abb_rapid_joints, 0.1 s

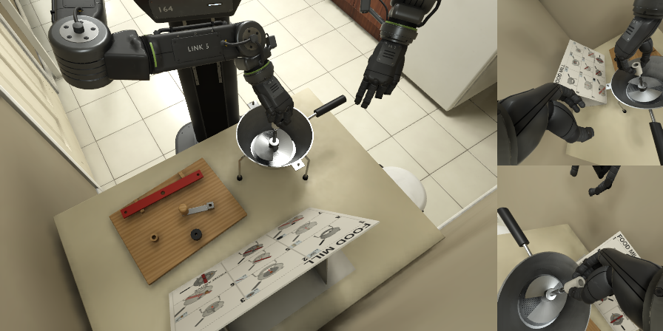R joints 93 -1 -102 108 50 -70 80, 390 170 214, 4 -3 -100, 78 62 1, 13, tips 13 24 105, 20 50 105, 5 50 106, -8 35 50, -18 34 45. L joints 111 95 -102 123 96 -62 -4, 416 348 305, 0 0 -100, -85 53 0, 36, tips 12 -15 105, 20 -64 105, 5 -64 106, -8 -34 56, -18 -33 50. Torso joints 805. Base. Camera 849 50 857, -47 5 -88, 13 99 -1
T_ROB_R: MoveAbsJ [92.6,-1.0,-101.9,107.9,50.0,-70.4,80.5], vmax, fine, tool0;
T_ROB_R: g_MoveTo 13.2;
T_ROB_R: Set_thumb [12.5,24.3,104.8];
T_ROB_R: Set_index [19.7,50.0,105.4];
T_ROB_R: Set_middle [5.0,50.2,106.0];
T_ROB_R: Set_ring [-8.5,35.3,49.8];
T_ROB_R: Set_little [-17.7,33.9,45.3];
T_ROB_L: MoveAbsJ [111.4,95.4,-102.4,123.4,95.8,-61.8,-4.4], vmax, fine, tool0;
T_ROB_L: g_MoveTo 36.1;
T_ROB_L: Set_thumb [12.3,-15.3,104.7];
T_ROB_L: Set_index [19.9,-63.9,105.1];
T_ROB_L: Set_middle [4.8,-63.9,105.6];
T_ROB_L: Set_ring [-8.1,-33.7,55.8];
T_ROB_L: Set_little [-17.7,-32.5,49.9];
Set_torso [804.7];
Set_base [0.0,0.0,0.0];

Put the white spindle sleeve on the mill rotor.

T_ROB_R: MoveAbsJ [91.8,-1.2,-102.7,107.6,48.8,-70.1,80.9], vmax, fine, tool0;
T_ROB_R: g_MoveTo 0.1;
T_ROB_R: Set_thumb [11.7,30.7,103.6];
T_ROB_R: Set_index [19.4,48.8,105.1];
T_ROB_R: Set_middle [4.8,44.4,103.7];
T_ROB_R: Set_ring [-8.6,35.4,49.8];
T_ROB_R: Set_little [-17.4,33.8,45.3];
T_ROB_L: MoveAbsJ [111.4,95.4,-102.4,123.4,95.7,-61.8,-4.4], vmax, fine, tool0;
T_ROB_L: g_MoveTo 36.5;
T_ROB_L: Set_thumb [12.4,-15.3,104.7];
T_ROB_L: Set_ring [-8.1,-33.7,55.9];
T_ROB_L: Set_little [-17.5,-32.5,50.0];
Set_base [0.1,0.0,0.0];
